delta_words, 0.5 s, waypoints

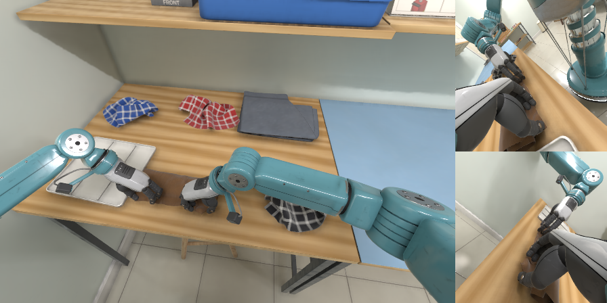R -75 528 254, 0 100 0, -98 -1 22, 36, tips 15 22 124, 21 72 125, 4 73 126. L -239 527 285, 0 100 1, -99 0 13, 36, tips 15 -21 124, 21 -72 126, 4 -73 125. Base. Head 9 49. Camera 1323, 0 75 66, 100 0 0

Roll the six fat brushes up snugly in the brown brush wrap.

R down 4t500500500i500500500m500500499 L left 1 down 5 open 1t500500500i501499500m500501500 B500500500
